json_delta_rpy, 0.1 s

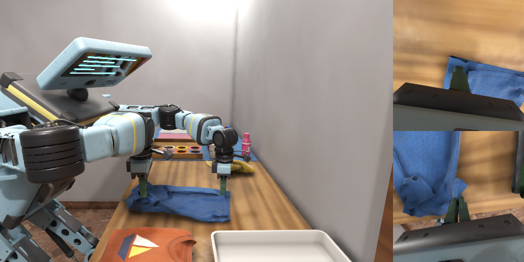R 416 -118 82, 2 6 -100, 16 -99 -6, 5. L 661 68 17, 0 0 -100, 1 -100 0, 0. Base. Camera 672 -858 455, -12 97 -22, 99 13 2

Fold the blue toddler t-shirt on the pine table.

{"right": {"position": {"x": -0.2, "y": 7.0, "z": 4.9}, "rotation": {"roll": -1.3, "pitch": 0.3, "yaw": -1.7}, "grip": 0.06}}
